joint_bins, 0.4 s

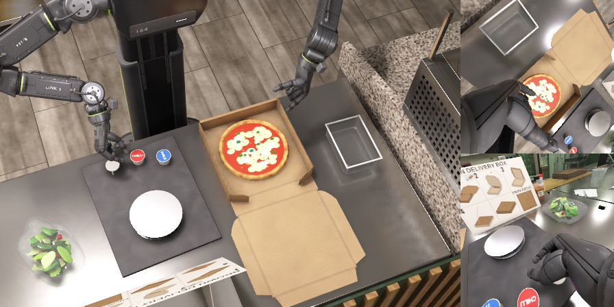R joints 33 76 -88 142 -14 -66 165, 359 -211 99, 44 58 -69, 63 -74 -22, 5, tips 12 27 104, 13 52 105, 5 37 62, -9 34 55, -18 33 50. L joints 15 84 -23 122 101 -61 116, 412 255 226, 10 -92 -39, -18 -40 90, 61, tips 12 10 103, 13 -89 104, 5 -37 62, -8 -34 56, -18 -33 51. Torso joints 878. Base. Camera 1393 -306 1736, -49 20 -85, 35 94 2

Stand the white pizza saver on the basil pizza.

32 137 186 110 59 133 148 26 128 128 128 128 128 128 128 128 128 128 128 128 128 128 128 128 127 128 128 128 127 128 191 128 128 128 128 128 128 128 128 128 128 128 128 128 128 128 128 128 128 128
